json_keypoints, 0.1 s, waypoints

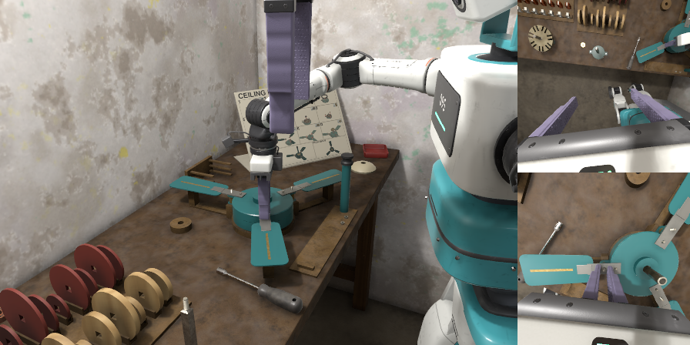R 497 -180 91, 1 0 -100, 9 -100 0, 16. L 362 252 493, 0 0 -100, 0 -100 0, 128. Base. Camera 289 736 626, 21 -89 -41, -97 -22 -3
{"right": {"points": [496.8, -179.8, 211.1, 495.7, -162.0, 91.0, 499.0, -197.7, 91.1]}, "left": {"points": [362.3, 251.5, 613.0, 362.3, 177.5, 493.0, 362.4, 325.5, 493.0]}, "base": [0.0, 0.0, 0.000]}

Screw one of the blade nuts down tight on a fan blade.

{"right": {"points": [496.9, -179.8, 211.2, 496.3, -168.5, 91.2, 498.6, -191.6, 91.3]}, "left": {"points": [362.5, 251.5, 612.9, 362.4, 177.6, 492.9, 362.5, 325.6, 493.0]}, "base": [-0.7, -0.2, 0.000]}
